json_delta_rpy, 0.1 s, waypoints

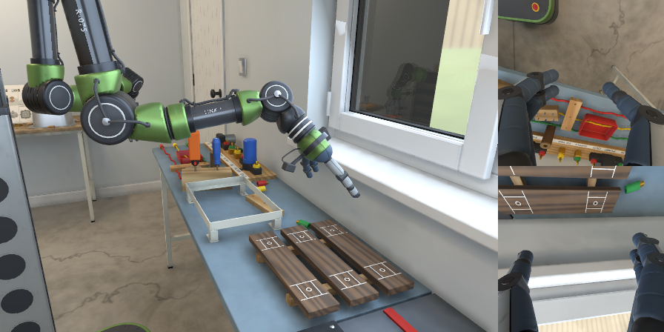R 557 -433 215, 57 1 -82, 6 100 5, 126, tips 0 -75 146, 12 74 147, -12 74 147. L 326 453 180, 0 0 -100, 0 100 0, 58, tips 0 38 146, 12 -37 147, -12 -37 147. Base. Camera -42 -992 511, 52 80 -31, 84 -55 0

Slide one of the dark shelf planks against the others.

{"right": {"position": {"x": 0.4, "y": -1.3, "z": -0.7}, "rotation": {"roll": 0.1, "pitch": 0.0, "yaw": 0.0}, "thumb": {"thumb_x": 0.0, "thumb_y": 0.1, "thumb_z": 0.0}, "index": {"index_x": 0.0, "index_y": -0.1, "index_z": 0.0}, "middle": {"middle_x": 0.0, "middle_y": -0.1, "middle_z": 0.0}}, "left": {"position": {"x": 0.3, "y": -1.1, "z": 0.3}, "rotation": {"roll": 0.1, "pitch": 0.0, "yaw": 0.0}, "thumb": {"thumb_x": 0.0, "thumb_y": -0.1, "thumb_z": 0.1}, "index": {"index_x": 0.0, "index_y": 0.1, "index_z": 0.1}, "middle": {"middle_x": 0.0, "middle_y": 0.1, "middle_z": 0.1}}, "base": {"forward": 65.9, "left": 44.9, "turn_left": -6.8}}
